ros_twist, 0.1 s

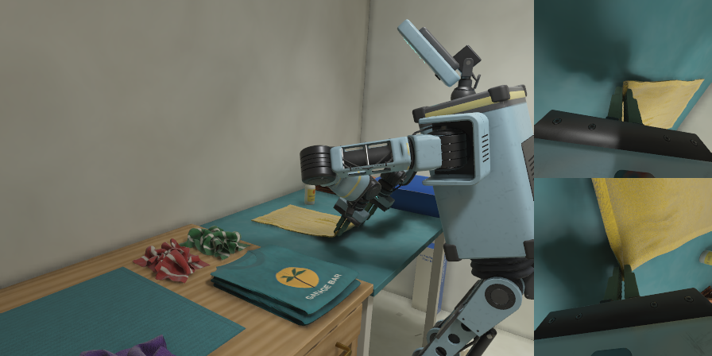R 408 -109 847, 45 -2 -89, 89 0 45, 6. L 406 122 848, 45 1 -89, 89 1 45, 5. Base. Camera -260 1378 1381, 60 -76 -24, -78 -63 2

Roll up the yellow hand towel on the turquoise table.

right_twist: {linear: {x: -0.007, y: 0.003, z: -0.003}, angular: {x: -0.05, y: 0.02, z: 0.00}}
right_gripper: {position: 0.007}
left_twist: {linear: {x: -0.010, y: 0.005, z: -0.002}, angular: {x: -0.02, y: 0.09, z: 0.00}}
left_gripper: {position: 0.004}
cmd_vel: {linear: {x: 0.000, y: 0.000}, angular: {z: 0.00}}
